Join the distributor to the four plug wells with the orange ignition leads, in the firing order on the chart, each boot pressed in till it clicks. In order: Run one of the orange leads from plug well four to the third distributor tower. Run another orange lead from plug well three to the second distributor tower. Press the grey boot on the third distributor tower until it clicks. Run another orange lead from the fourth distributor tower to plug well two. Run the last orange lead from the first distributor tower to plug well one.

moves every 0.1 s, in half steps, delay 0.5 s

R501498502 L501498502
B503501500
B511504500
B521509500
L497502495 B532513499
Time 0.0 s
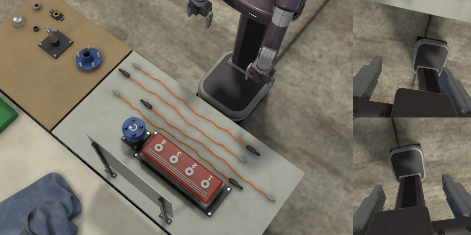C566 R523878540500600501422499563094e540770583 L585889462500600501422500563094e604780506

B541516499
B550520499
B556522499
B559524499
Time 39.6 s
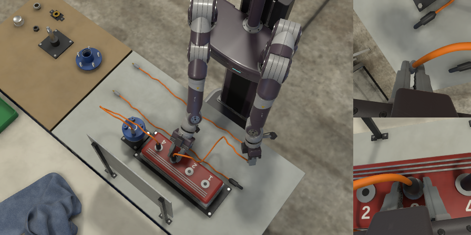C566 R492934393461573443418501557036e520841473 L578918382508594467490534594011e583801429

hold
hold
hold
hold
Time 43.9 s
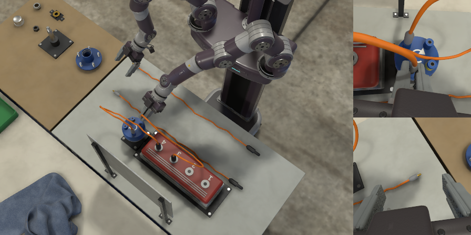C566 R432918501444574464446500584094e466806522 L458921435446572457437499578011e544837466

R503498498
hold
L504496499
hold
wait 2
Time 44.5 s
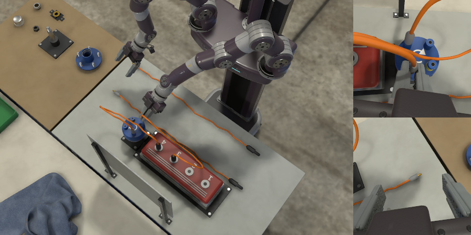C566 R432918500444574464446500584094e466806521 L458921434446572457437499578011e545837466

hold
hold
hold
hold
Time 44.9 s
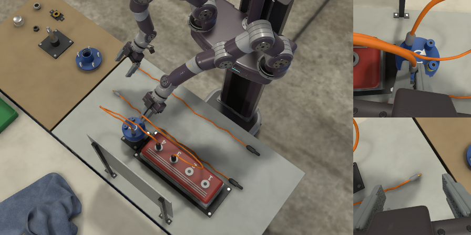C566 R432918500444574464446500584094e466806521 L458921434446572457437499578011e545837466

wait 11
L498502497
L493508490
L492512488
L494512492
L498512497
L500508500
L504508502
L504510502
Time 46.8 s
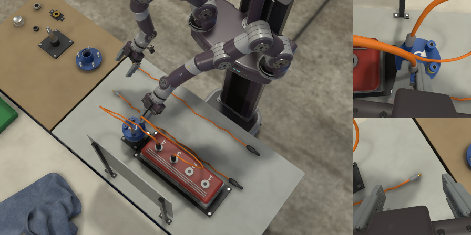C566 R432918500444574464446500584094e466806521 L457923433446573457437499578013e543838465

L503510501e494506499
L503508501e493502497
Le496502498
L503502501499502498500
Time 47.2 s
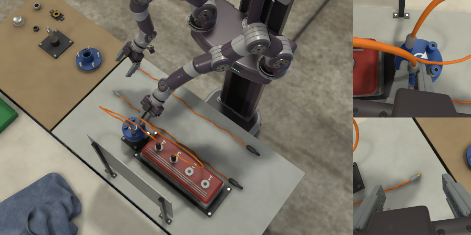C566 R432918500444574464446500584094e466806521 L456925432446572457437499578015e542841465

L503502501
hold
L503504501
L503510501
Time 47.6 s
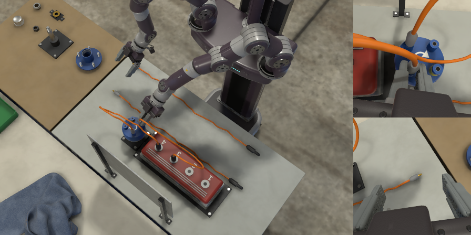C566 R432918500443574464446500584094e466806521 L456927432446572457437499578016e541842465

L503518501
L503522501
L503526501e493518497
L503526501e491512497
L503522501e492504496
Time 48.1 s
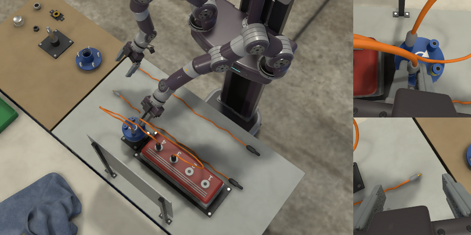C566 R432918500443574464446500584094e466806521 L456927432446572457438500578016e541842465

Le495506496
L504520502
L506512501
L506504501
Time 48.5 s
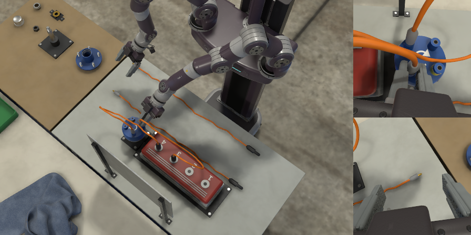C566 R433918501443574464446500584094e466806521 L456930432445571456438500578016e541845465

L506498501
L504494502
hold
hold
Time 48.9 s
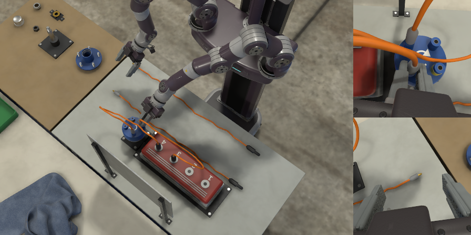C566 R433918500443574464446500584094e466806521 L456930432445571456438500578016e541845465

hold
L504494502501500502515
hold
hold
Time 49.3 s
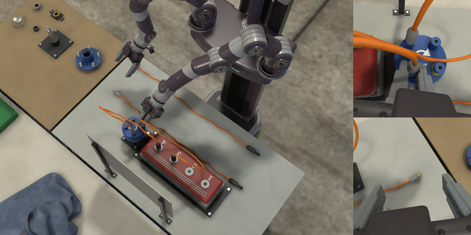C566 R432919500444574464446500584094e466806521 L456930432446572457438500578016e540843465

hold
hold
hold
R499504498506486498460 L520478511
